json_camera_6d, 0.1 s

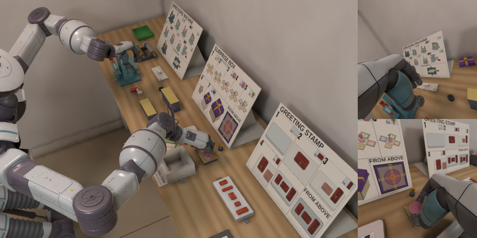R 104 120 1600, 28 42 86, 91 18 -38, 20, tips 22 30 153, 23 86 154, 9 54 89. L -218 -282 1886, 36 53 77, -38 83 -40, 29, tips 20 -28 153, 33 -76 155, 10 -78 156. Camera 2011, -12 -76 -64
{"right": {"position": [0.104, 0.120, 1.600], "rotation": [0.315, -0.888, 0.335, 0.907, 0.177, -0.382], "gripper": 0.020, "thumb": [0.022, 0.030, 0.153], "index": [0.023, 0.086, 0.154], "middle": [0.009, 0.054, 0.089]}, "left": {"position": [-0.218, -0.282, 1.886], "rotation": [0.853, 0.150, -0.500, -0.382, 0.833, -0.401], "gripper": 0.029, "thumb": [0.020, -0.028, 0.153], "index": [0.033, -0.076, 0.155], "middle": [0.010, -0.078, 0.156]}}

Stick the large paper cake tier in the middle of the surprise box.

{"right": {"position": [0.103, 0.119, 1.600], "rotation": [0.315, -0.888, 0.335, 0.907, 0.177, -0.382], "gripper": 0.005, "thumb": [0.023, 0.041, 0.151], "index": [0.024, 0.075, 0.152], "middle": [0.009, 0.054, 0.086]}, "left": {"position": [-0.218, -0.282, 1.886], "rotation": [0.853, 0.150, -0.500, -0.382, 0.833, -0.401], "gripper": 0.029, "thumb": [0.020, -0.027, 0.153], "index": [0.033, -0.076, 0.155], "middle": [0.010, -0.078, 0.156]}}
